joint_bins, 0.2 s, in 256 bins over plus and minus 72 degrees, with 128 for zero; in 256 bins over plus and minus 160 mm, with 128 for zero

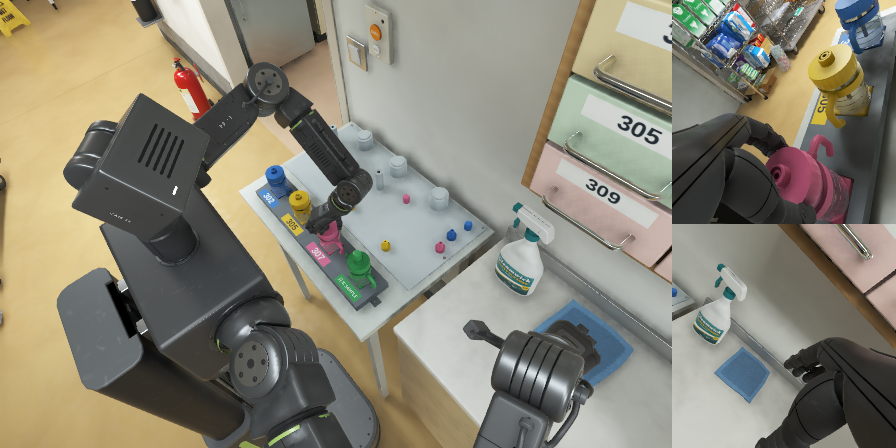R joints -64 76 91 125 87 -81 21, 376 -427 388, 0 0 -100, 100 0 0, 81, tips 13 -10 103, 18 89 104, 3 90 105, -11 90 102, -24 88 86. L joints 98 20 -135 104 113 -77 -149, 362 158 102, 1 -1 -100, 79 -61 1, 50, tips 14 -8 105, 20 -70 105, 5 -71 105, -8 -36 47, -18 -35 42. Torso joints 842. Base. Camera 101 -452 1009, 26 54 -80, 79 -60 -15

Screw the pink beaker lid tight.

129 128 128 128 128 128 128 255 128 128 128 128 128 128 128 128 128 128 128 128 128 128 128 132 121 123 137 114 129 115 113 128 128 128 128 128 128 128 128 128 128 128 128 128 128 128 128 128 128 128
